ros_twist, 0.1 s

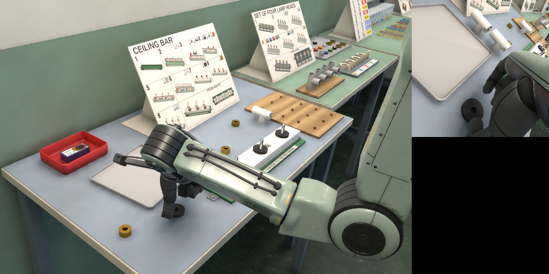R 484 -40 25, 0 -1 -100, 29 -96 1, 30, tips 22 22 129, 22 90 131, 8 53 89, -13 49 80. Base. Camera 57 527 624, 47 -73 -50, -82 -57 7

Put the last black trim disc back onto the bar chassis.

twist: {linear: {x: 0.000, y: 0.000, z: 0.000}, angular: {x: 0.00, y: 0.00, z: 0.00}}
gripper: {position: 0.030}
thumb: {thumb_x: 0.000, thumb_y: 0.000, thumb_z: 0.000}
index: {index_x: 0.000, index_y: 0.000, index_z: 0.000}
middle: {middle_x: 0.000, middle_y: 0.000, middle_z: 0.000}
ring: {ring_x: 0.000, ring_y: 0.000, ring_z: 0.000}
cmd_vel: {linear: {x: 0.000, y: 0.000}, angular: {z: 0.00}}
